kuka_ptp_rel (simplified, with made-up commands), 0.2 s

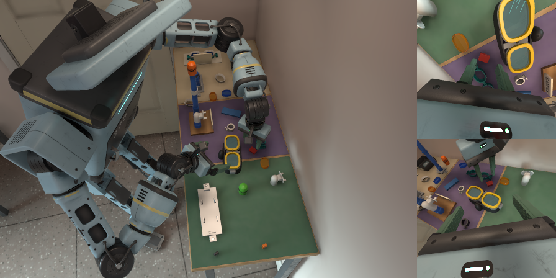R joints 54 31 -64 129 23 -58 25, 397 25 144, 47 68 -57, 83 -56 0, 110. L joints 98 33 -97 93 78 -77 -44, 503 162 71, 1 0 -100, -96 27 -1, 43. Torso joints 451. Base. Camera 577 -541 1122, -19 53 -83, 96 29 -3

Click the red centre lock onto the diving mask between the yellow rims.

L: PTP_REL {A1 -1.00, A2 -1.05, A3 -0.40, A4 -2.63, A5 -0.14, A6 1.18, A7 -7.14}
